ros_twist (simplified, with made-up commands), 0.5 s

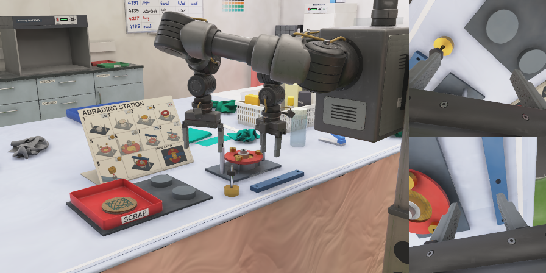R 450 -34 109, 1 0 -100, -100 7 -1, 58. L 519 232 171, 0 0 -100, 90 44 0, 110. Base. Camera -500 1137 596, 72 -64 -28, -67 -74 -2

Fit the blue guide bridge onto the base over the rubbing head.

right_twist: {linear: {x: -0.064, y: 0.004, z: -0.065}, angular: {x: 0.00, y: 0.00, z: 0.00}}
right_gripper: {position: 0.058}
left_twist: {linear: {x: 0.000, y: 0.000, z: 0.000}, angular: {x: 0.00, y: 0.00, z: 0.00}}
left_gripper: {position: 0.110}
cmd_vel: {linear: {x: 0.000, y: 0.000}, angular: {z: 0.000}}
